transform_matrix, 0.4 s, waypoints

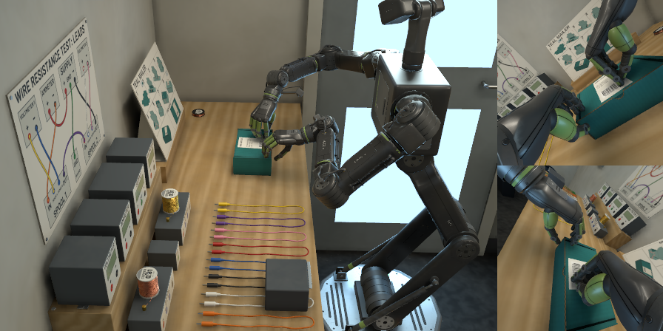R 472 -163 84, 5 9 -99, 45 89 11, 0, tips 14 46 117, 26 51 126, 4 46 124, -13 51 122, -27 53 109. L 447 -46 78, 48 -1 -88, -88 4 -48, 26, tips 15 -27 125, 21 -67 126, 4 -67 125, -12 -68 121, -27 -70 109. Base. Camera 484 1606 1051, 2 -85 -53, -100 -3 0
right matrix: -0.891 0.450 0.052 0.472 0.453 0.887 0.092 -0.163 -0.004 0.106 -0.994 0.084; gripper: 0.000; thumb: 0.014 0.046 0.117; index: 0.026 0.051 0.126; middle: 0.004 0.046 0.124; ring: -0.013 0.051 0.122; little: -0.027 0.053 0.109
left matrix: -0.042 -0.878 0.477 0.447 -0.999 0.045 -0.006 -0.046 -0.016 -0.477 -0.879 0.078; gripper: 0.026; thumb: 0.015 -0.027 0.125; index: 0.021 -0.067 0.126; middle: 0.004 -0.067 0.125; ring: -0.012 -0.068 0.121; little: -0.027 -0.070 0.109
base: 0.000 0.000 0.000

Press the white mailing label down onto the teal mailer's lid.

right matrix: -0.892 0.449 0.041 0.472 0.451 0.888 0.088 -0.164 0.003 0.098 -0.995 0.099; gripper: 0.014; thumb: 0.009 0.027 0.120; index: 0.026 0.067 0.128; middle: 0.002 0.066 0.127; ring: -0.013 0.065 0.123; little: -0.028 0.066 0.110
left matrix: -0.040 -0.888 0.458 0.446 -0.999 0.043 -0.004 -0.044 -0.016 -0.458 -0.889 0.091; gripper: 0.045; thumb: 0.015 -0.014 0.125; index: 0.021 -0.079 0.126; middle: 0.004 -0.072 0.126; ring: -0.012 -0.079 0.121; little: -0.027 -0.082 0.109
